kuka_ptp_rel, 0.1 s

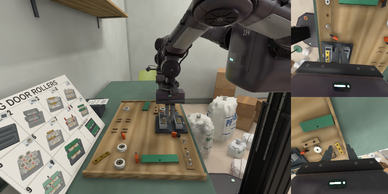R joints 118 56 -128 115 -70 7 -20, 426 -270 902, 0 0 -100, -26 -97 0, 45. L joints 109 23 -114 113 -69 10 88, 405 63 908, -1 1 -100, 100 0 -1, 6. Torso joints 708. Base. Camera 459 624 1221, 7 -93 -36, -100 -7 -4

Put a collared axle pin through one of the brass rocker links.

R: PTP_REL {A1 -0.02, A2 -0.05, A3 0.01, A4 -0.02, A5 0.00, A6 0.01, A7 0.03}
L: PTP_REL {A1 -0.83, A2 -2.24, A3 0.16, A4 -2.70, A5 0.11, A6 0.24, A7 -0.27}
L: GRIP(0.5)
